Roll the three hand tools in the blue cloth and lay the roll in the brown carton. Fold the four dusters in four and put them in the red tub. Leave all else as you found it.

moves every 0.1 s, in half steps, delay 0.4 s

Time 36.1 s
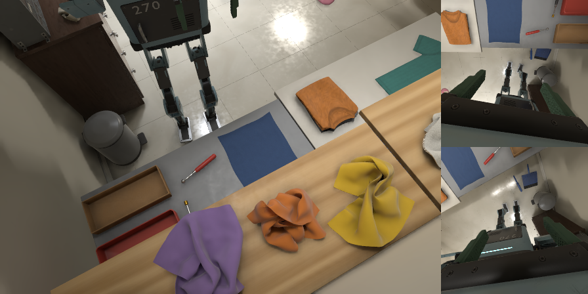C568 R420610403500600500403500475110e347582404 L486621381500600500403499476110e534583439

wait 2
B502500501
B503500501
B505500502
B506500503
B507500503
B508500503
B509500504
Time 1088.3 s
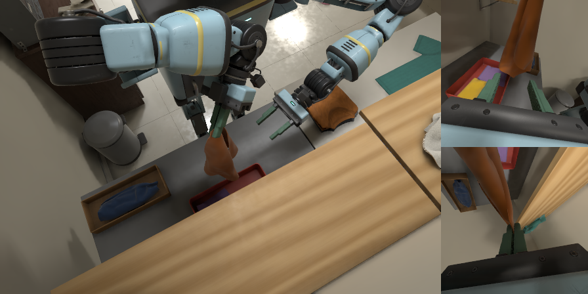C568 R487645317466565432576476439002e440580324 L522695341422531445442500582055e619649419

hold
hold
hold
hold
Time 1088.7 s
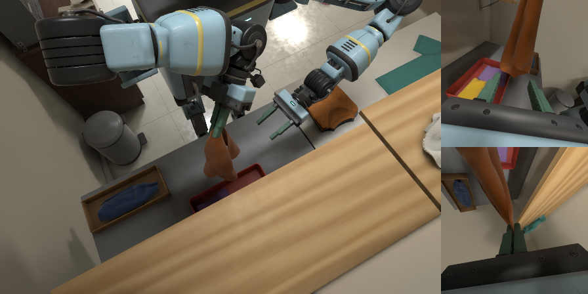C568 R487645317466565432576476439002e440580324 L522695341422531445442500582055e619649419

hold
hold
hold
hold
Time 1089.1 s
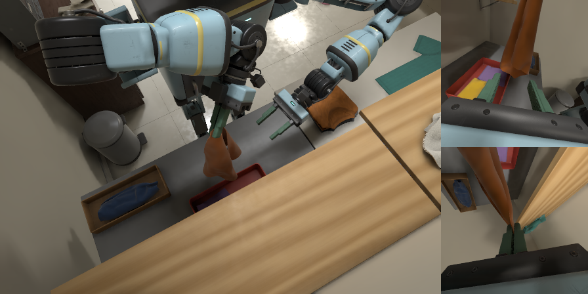C568 R487645317466565432576476439002e440580324 L522695341422531445442500582055e619649419

hold
hold
hold
hold
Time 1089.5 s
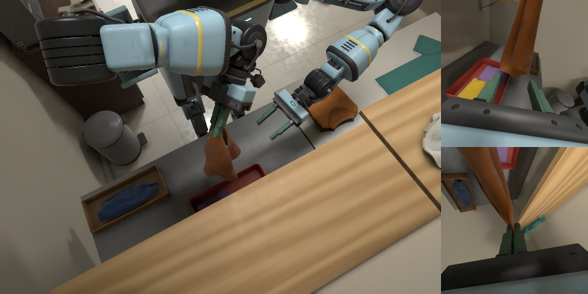C568 R487645317466565432576476439002e440580324 L522695341422531445442500582055e619649419

hold
hold
hold
hold
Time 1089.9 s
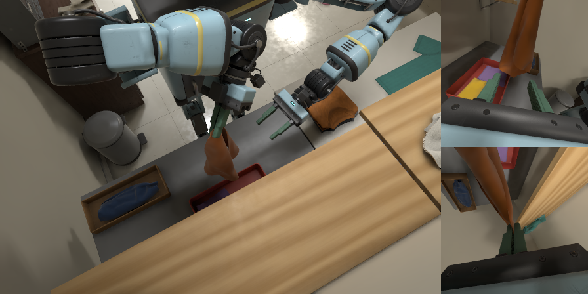C568 R487645317466565432576476439002e440580324 L522695341422531445442500582055e619649419

hold
hold
hold
hold
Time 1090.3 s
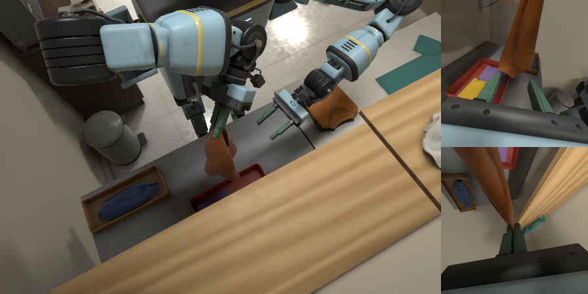C568 R487645317466565432576476439002e440580324 L522695341422531445442500582055e619649419

hold
R507484504 L506494502497504510494
R515468507 L512490507490506521500
R518462507 L514488509488506521496
R518464507 L512490510489506522500
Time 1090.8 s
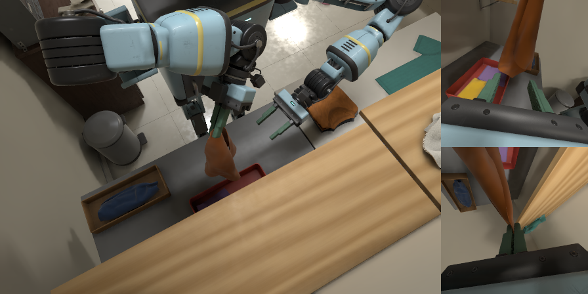C568 R487645317466565432576476439002e440580324 L522695341422531445442500582055e619649419

R515466507501500498500 L511488509489506522500
R515468507 L509490508489506522500
R513468506 L509490505489506522500
R513470506e503488515 L508490506488508521500
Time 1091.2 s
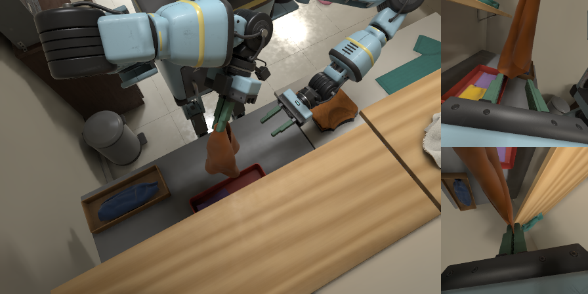C568 R489639318466565432576477439002e441578326 L524693342418519447445499584045e619646418

R513472506e503488515 L506492505488506521500
R513472506e503490513 L505492504489506522500
R512476505 L503492505489506522500
R509478505501498498500 L505492504488506524500
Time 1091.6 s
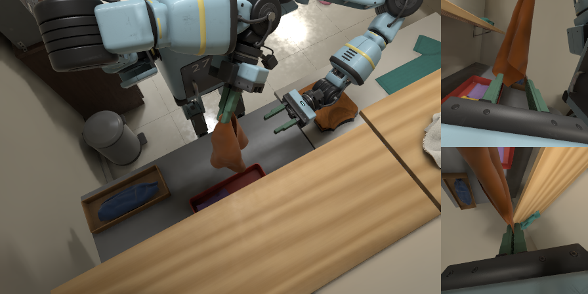C568 R493631320466566433576477439002e441576329 L527690344413498450451497587045e619648418

R509480505 L503492503488506524500
R507480504 L502492504489506522500
R507484504 L502492504488506521500
R507486504 L503494503488506521500
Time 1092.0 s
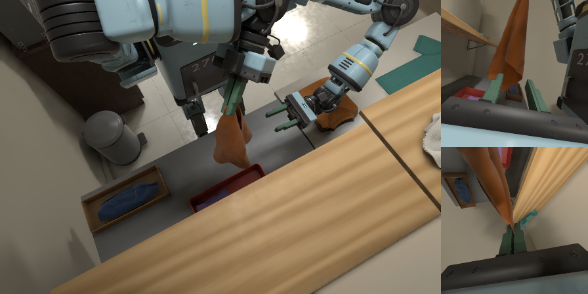C568 R495626321467566433576476439002e442574332 L528689345413482455455497589045e618653416

R506490502 L503494503489506522500
R504492501501500498500 L502494504489506522500
L500494503489506522500
R500498500 L502494501489506522500
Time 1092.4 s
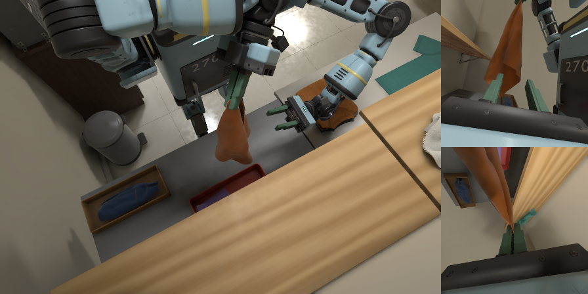C568 R497621322468567433576476440002e443573333 L529687346416461463460498592045e615659412

R500498500 L497496500492506522500
L491498498494506523500
L485498496494508523500
L478500495494508523500e464532465
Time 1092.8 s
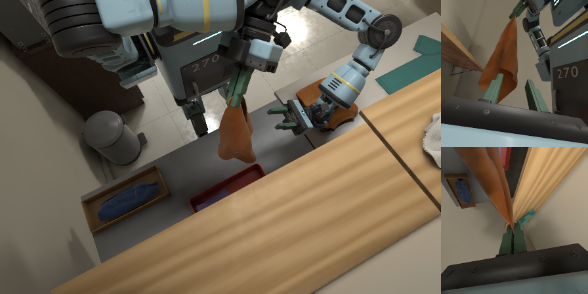C568 R498620322468567433576476439002e443573334 L529685347421446470465499594045e612666408

L472500492494506523500
L468502489494506523500
L466502487495506522500
L463502488495506522500
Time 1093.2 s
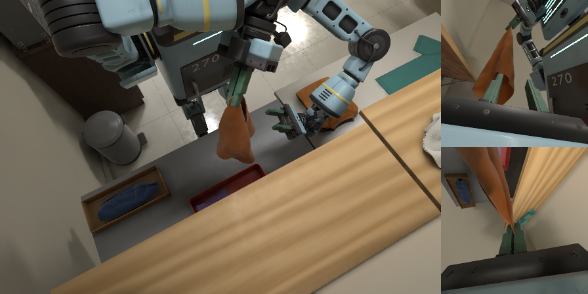C568 R498620322468567433576476439002e443573334 L527685346432430479471499596045e606674403

L461504488494506523500
L462504486495506522500
L476502491497504513500
hold
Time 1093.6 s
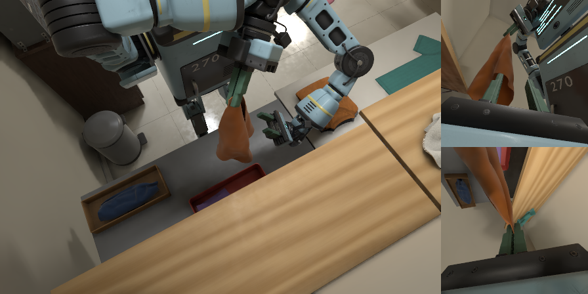C568 R498620322468567433576476439002e443573334 L520685344444418485476499597045e596682395

hold
hold
hold
hold
